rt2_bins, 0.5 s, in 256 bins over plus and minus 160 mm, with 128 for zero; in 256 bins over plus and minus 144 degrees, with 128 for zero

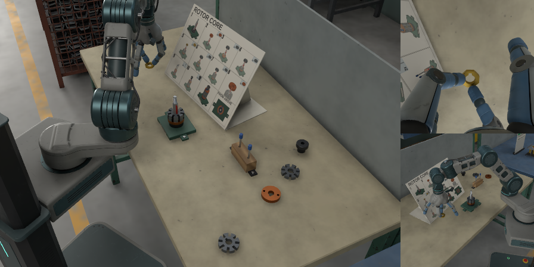R 574 105 111, 1 1 -100, -13 99 1, 14, tips 0 -18 157, 98 0 156, 0 15 158, -97 0 156. Base. Camera -470 -881 1024, 60 43 -67, 58 -81 0

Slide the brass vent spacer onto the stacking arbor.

0 68 41 162 128 128 132 255 128 128 128 128 128 128 128 128 128 128 128 128 128 128 128
